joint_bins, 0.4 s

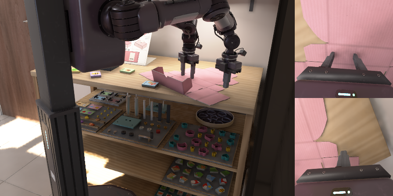R joints 100 18 -127 59 -65 25 -47, 617 -205 38, -1 0 -100, 0 -100 0, 0. L joints 93 -4 -127 41 -65 29 -40, 623 58 15, 0 0 -100, 0 -100 0, 60. Torso joints 731. Base. Camera -398 -963 506, 54 74 -40, 80 -59 0

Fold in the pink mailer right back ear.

120 127 127 125 133 125 128 0 128 128 128 128 128 128 128 140 128 128 128 128
